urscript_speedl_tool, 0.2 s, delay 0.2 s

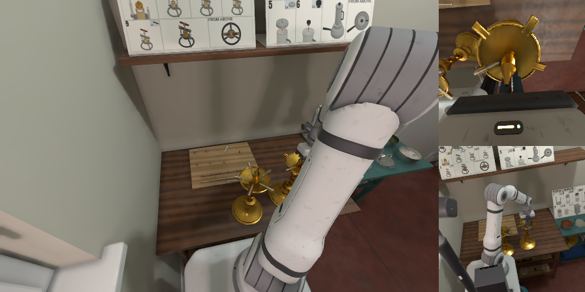R 347 548 421, 2 99 -13, 98 1 21, 4. Base. Camera 824, 0 71 71, 100 0 0

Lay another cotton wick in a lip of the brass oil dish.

speedl(in_tool([0.000, 0.000, 0.000, 0.00, 0.00, 0.00]), a=5)
rq_move(223)
set_base([0.000, 0.000, 0.00])
